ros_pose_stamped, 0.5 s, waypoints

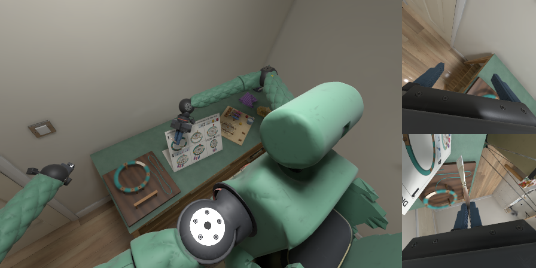R 551 -7 294, -41 53 -75, -90 -36 24, 8. L 668 540 258, 49 7 -87, 50 -84 21, 110. Base. Camera 62 371 1130, 43 -49 -76, -61 -78 16
right_pose: {position: {x: 0.5514, y: -0.0072, z: 0.2941}, orientation: {x: -0.748, y: 0.559, z: 0.344, w: 0.094}}
right_gripper: {position: 0.0075}
left_pose: {position: {x: 0.6683, y: 0.5405, z: 0.2583}, orientation: {x: 0.926, y: 0.280, z: 0.251, w: 0.039}}
left_gripper: {position: 0.1100}
base: {forward: 0.0000, left: 0.0000, turn_left: 0.000}

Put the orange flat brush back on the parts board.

right_pose: {position: {x: 0.5009, y: -0.2011, z: 0.2645}, orientation: {x: -0.790, y: 0.583, z: 0.164, w: 0.093}}
right_gripper: {position: 0.0000}
left_pose: {position: {x: 0.6683, y: 0.5404, z: 0.2583}, orientation: {x: 0.926, y: 0.280, z: 0.251, w: 0.039}}
